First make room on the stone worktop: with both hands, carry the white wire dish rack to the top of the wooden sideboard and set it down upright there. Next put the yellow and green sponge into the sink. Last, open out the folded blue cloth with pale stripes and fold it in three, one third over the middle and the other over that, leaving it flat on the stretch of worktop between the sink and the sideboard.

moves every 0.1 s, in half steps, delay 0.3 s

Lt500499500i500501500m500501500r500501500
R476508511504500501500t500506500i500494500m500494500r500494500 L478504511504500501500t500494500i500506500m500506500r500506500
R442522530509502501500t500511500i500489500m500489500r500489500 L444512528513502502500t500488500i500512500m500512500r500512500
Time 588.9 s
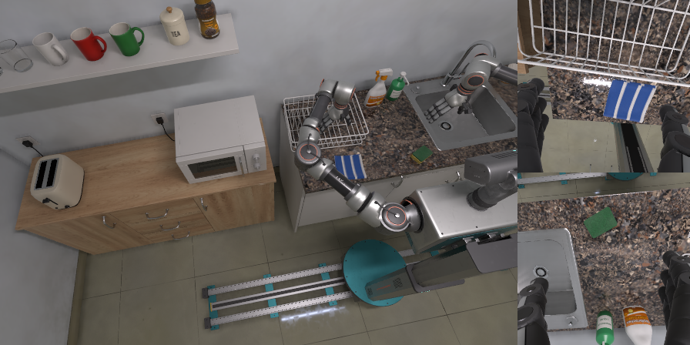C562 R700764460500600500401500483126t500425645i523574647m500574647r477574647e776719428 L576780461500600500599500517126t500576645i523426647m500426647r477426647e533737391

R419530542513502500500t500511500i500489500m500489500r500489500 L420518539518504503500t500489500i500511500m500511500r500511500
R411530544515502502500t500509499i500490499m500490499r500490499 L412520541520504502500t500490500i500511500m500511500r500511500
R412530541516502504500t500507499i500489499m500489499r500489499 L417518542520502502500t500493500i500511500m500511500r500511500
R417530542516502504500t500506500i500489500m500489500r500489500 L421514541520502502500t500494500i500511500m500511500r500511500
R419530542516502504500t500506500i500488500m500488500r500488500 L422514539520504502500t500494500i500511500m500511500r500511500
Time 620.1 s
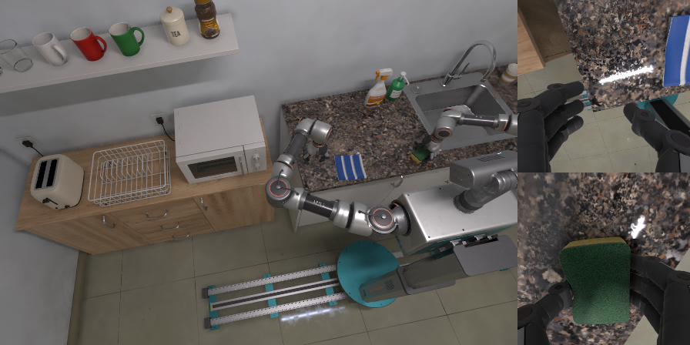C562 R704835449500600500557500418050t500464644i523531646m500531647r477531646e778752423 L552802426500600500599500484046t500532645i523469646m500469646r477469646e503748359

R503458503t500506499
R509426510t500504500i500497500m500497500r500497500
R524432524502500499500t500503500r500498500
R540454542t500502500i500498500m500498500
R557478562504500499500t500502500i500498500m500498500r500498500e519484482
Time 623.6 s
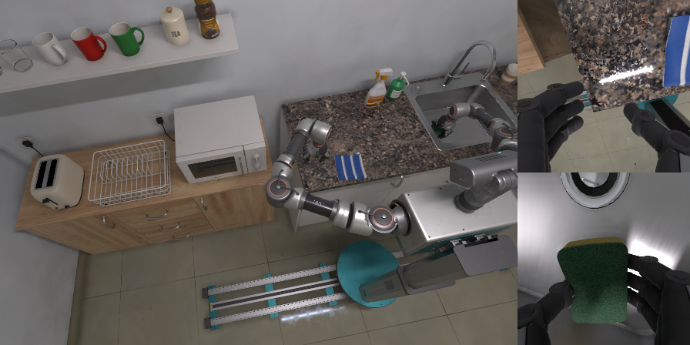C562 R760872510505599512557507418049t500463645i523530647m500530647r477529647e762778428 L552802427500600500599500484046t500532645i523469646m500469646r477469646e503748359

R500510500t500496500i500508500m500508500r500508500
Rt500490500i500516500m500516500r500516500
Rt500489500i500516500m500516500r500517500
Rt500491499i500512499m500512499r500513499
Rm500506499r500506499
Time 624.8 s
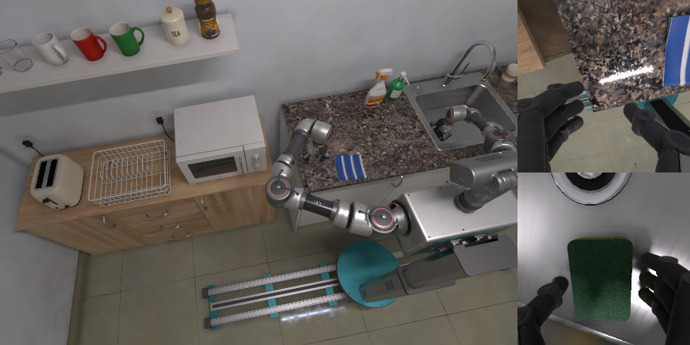C562 R760876510505599513557508418082t500449645i523549646m500549646r477549646e758781429 L552802426500600500599500484046t500532645i523469646m500469646r477469646e503748359

R500392492
R497390490
R497390490e544430487
R498392492e536434487
R496394493
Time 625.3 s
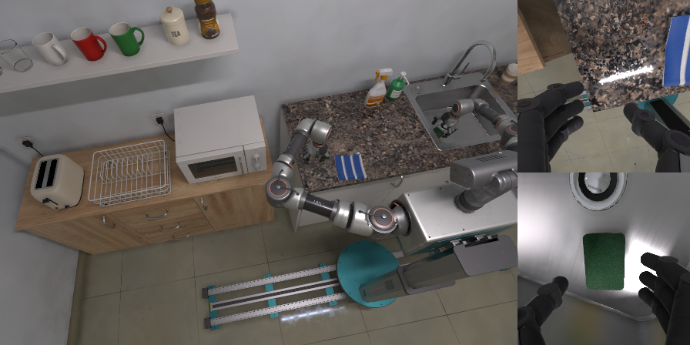C562 R759854509505599514557508418083t500449645i523549646m500549646r477549646e772766426 L552802426500600500599500484046t500532645i523469646m500469646r477469646e503748359

R493396492t500504500i500497500m500497500r500497500
R486408488498502501500t500509500i500491500m500491500r500491500
R469426482498506501500t500512500i500488500m500488500r500488500
R445454477497514503500i500488500m500488500r500488500
R428478470497522503500i500488500m500488500r500488500
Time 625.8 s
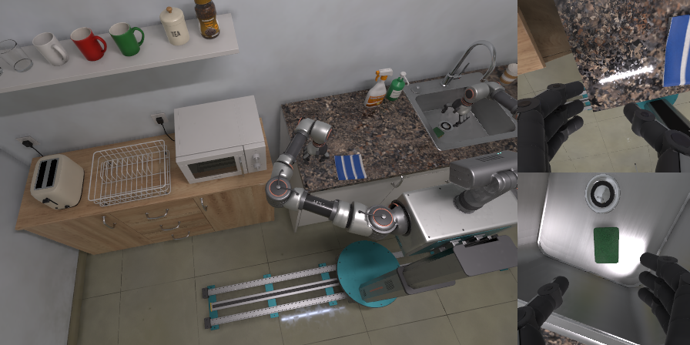C562 R757826506505599514556508418076t500452645i523546646m500546646r477546646e780751422 L552802426500600500599500484046t500532645i523469646m500469646r477469646e503748359

R414494464497526503500t500507500i500488500m500489500r500489500
R407502462497526503500t500511500i500495500m500495500r500495500
R404506460497526503500t500510500i500495500m500495500r500495500e472492519
R404506460497528503500t500505499
R404506460497526503500t500502500i500498500m500498500r500498500
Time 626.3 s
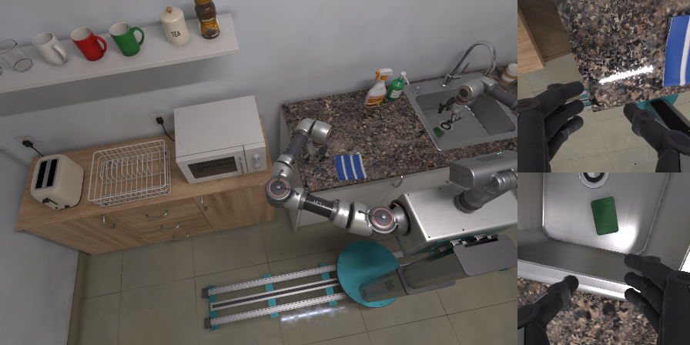C562 R737820498505599511539508408048t500464645i523530647m500530647r477530647e778747423 L552802426500600500599500484046t500532645i523469646m500469646r477469646e503748359

R404506460497526503500t500504499i500498500m500498500r500498500
R404504460497526503500t500511498i500495499m500495499r500495499
R404504460497526503500t500502500i500499500m500499500r500499500
R404506460497526503500i500501500m500501500r500501500
R404508460497528503500t500496501e446500529
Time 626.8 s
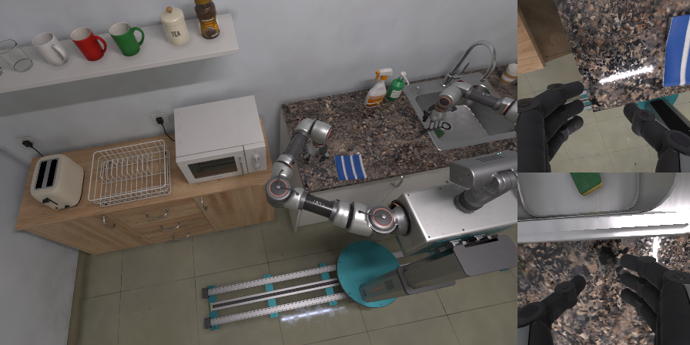C562 R710821487506600507514507401036t500473644i523526646m500526646r477526646e769746430 L552802427500600500599500484046t500532645i523469646m500469646r477469646e503748359

R404506460497528503500e444500528
R406506460499526502500e441504526
R406506460499526502500e438504523
R404504460497526505500
R404504460497526505500
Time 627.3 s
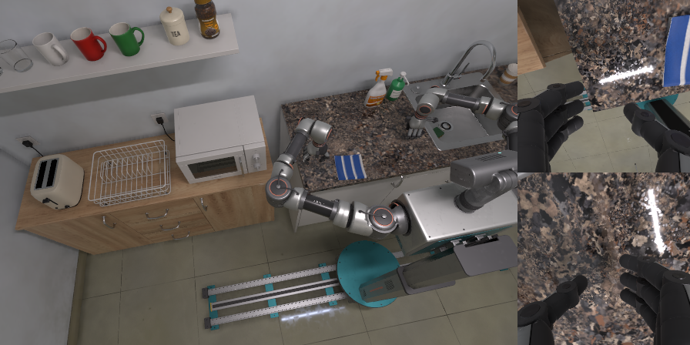C562 R683823475505600504488505401037t500472645i523527646m500526646r477526646e753747438 L552802426500600500599500484046t500532645i523469646m500469646r477469646e503748359

R406506460497526503500
R406506460499526502500
R404506460499526502500
R404504460497526503500
R404504460497526505500
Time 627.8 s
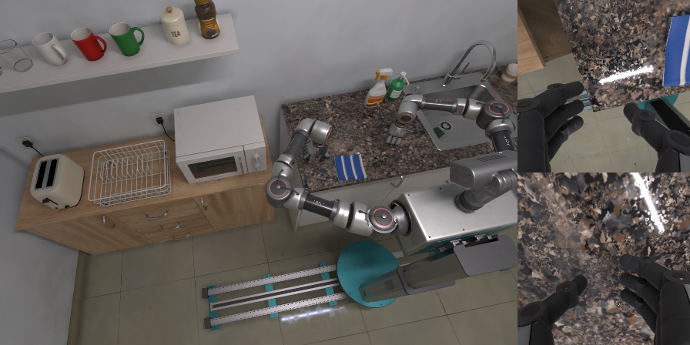C562 R656825464503600501463502407037t500472645i523527646m500527646r477526646e733749443 L552802427500600500599500484046t500532645i523469646m500469646r477469646e503748359

R404506460499526504500
R406506460499526502500
R406506460499526502500e417504490
R411504462499524504500
R445502477499514502500
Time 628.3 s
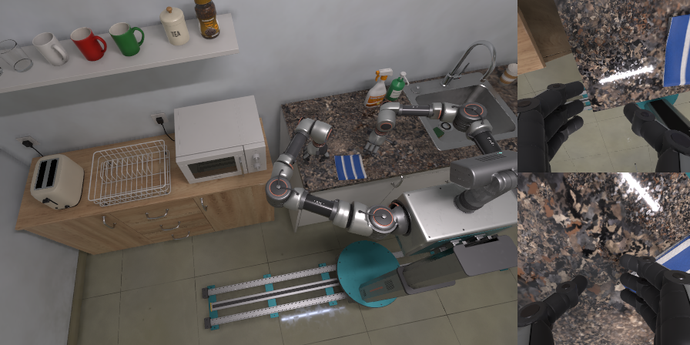C562 R626826452500600498438499421037t500472645i523527646m500527646r477526646e709753444 L552802427500600500599500484046t500532645i523469646m500469646r477469646e503748359

hold
R502500501501500502500
hold
R500504500
R495526491500502500500
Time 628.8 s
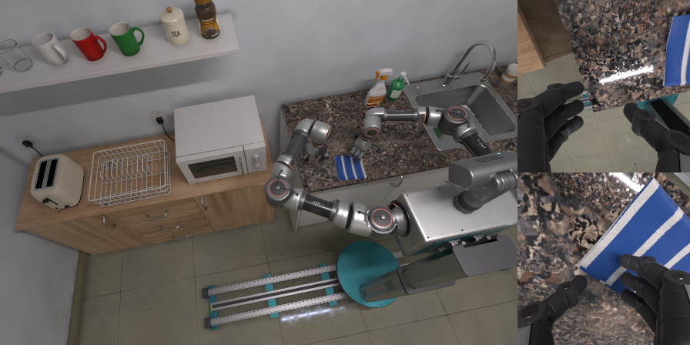C562 R616827448499600498431498427037t500472645i523527646m500527646r477526646e698753442 L551802426500600500599500484046t500532645i523469646m500469646r477469646e503748359

R493546485500504500500
R496544489
R501530496
R500514500
R500504500
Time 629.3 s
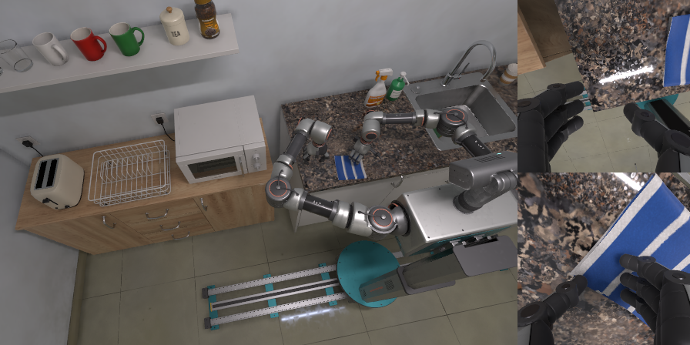C562 R615834446499600498430498428037t500472645i523527646m500527646r477526646e697758441 L551802426500600500599500484046t500532645i523469646m500469646r477469646e503748359

hold
hold
R500500500
R500496500t500502500i500498500m500498500r500498500
R500496500t500504500i500496500m500496500r500496500
Ri500496500m500496500
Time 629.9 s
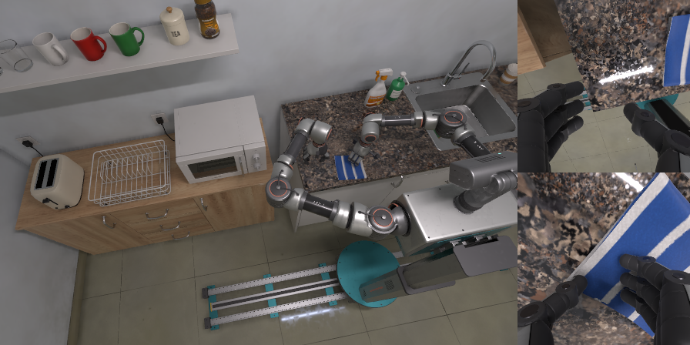C562 R616836446499600499430498428037t500472645i523527646m500527646r477526646e697758441 L551802426500600500599500484046t500532645i523469646m500469646r477469646e503748359

Rt500504500i500496500m500496500r500496500
Rt500502500i500499500m500499500r500500501
Rt500508498i500496499m500496499r500496499
Rt500501500i500499500m500498500r500498500
Rt500503499i500498500r500497499
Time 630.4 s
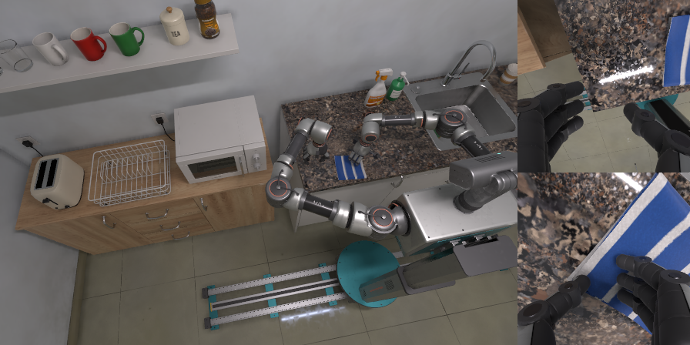C562 R616835446499600498430498428029t500476645i523522646m500522646r477522646e697758441 L552802426500600500599500484046t500532645i523469646m500469646r477469646e503748359

Rt500510497i500495499m500495499r500494499
Rt500501500i500500501m500500501r500500501
Rt500505499i500497500m500497500r500498500
Rt500495502i500502501m500502501r500502501
Ri500501500
hold
